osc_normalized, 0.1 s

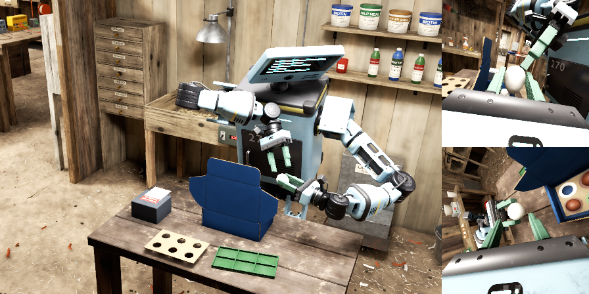R 341 117 275, 53 44 -73, -13 -80 -58, 55. L 374 143 240, -17 -97 17, -98 17 0, 41. Base. Camera 1866 527 1032, -84 -36 -40, -41 91 4

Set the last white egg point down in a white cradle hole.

[0.009, 0.007, -0.013, 0.000, 0.000, 0.000, 0.00, 0.000, 0.000, 0.000, 0.000, 0.000, 0.000, 0.30, 0.000, 0.000, 0.000]
